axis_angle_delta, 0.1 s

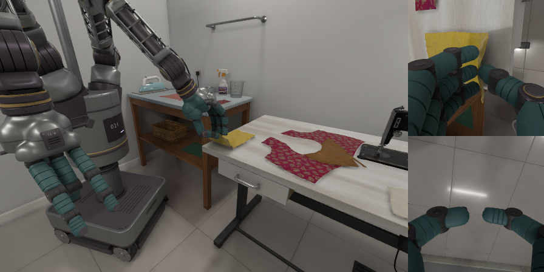R 477 -566 181, 0 -1 -100, 96 -28 0, 20, tips 0 -26 208, 37 164 206, 0 23 211, -37 164 206. L 783 -44 192, 42 37 -83, -40 -75 -54, 0, tips 0 19 233, 37 -7 235, 0 -9 236, -37 -5 235. Camera 943 -834 514, -25 88 -39, 96 27 -2

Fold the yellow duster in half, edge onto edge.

right position: 0.0 0.0 0.0; rotation: -0.60 -0.79 -0.13 0.1; gripper: 2.1; thumb: 0.0 0.0 0.0; index: 0.0 0.1 0.0; middle: 0.0 0.0 0.0; ring: 0.0 0.0 0.0
left position: 1.3 2.5 1.7; rotation: -0.87 0.50 0.05 9.9; gripper: 0.0; thumb: 0.0 -1.4 -0.5; index: 0.0 0.3 -0.2; middle: 0.0 0.8 -0.3; ring: 0.0 0.5 -0.2
